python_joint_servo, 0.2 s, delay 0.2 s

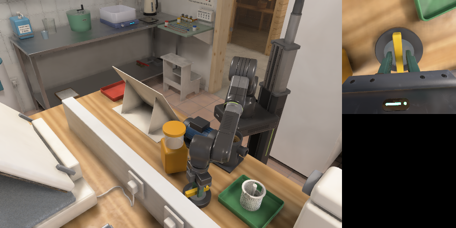R joints -47 62 45 0 72 45, 579 457 37, 0 0 -100, -3 100 0, 30. Torso joints 472. Base. Camera 918 1028 854, -30 -76 -57, -93 37 0
arm.servo_j([-0.815, 1.085, 0.787, 0.004, 1.265, 0.788])
arm.gripper.move(0.030)
torso.move(0.472)
base.move(0.000, 0.000, 0.000)

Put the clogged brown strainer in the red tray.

arm.servo_j([-0.815, 1.073, 0.785, 0.004, 1.280, 0.789])
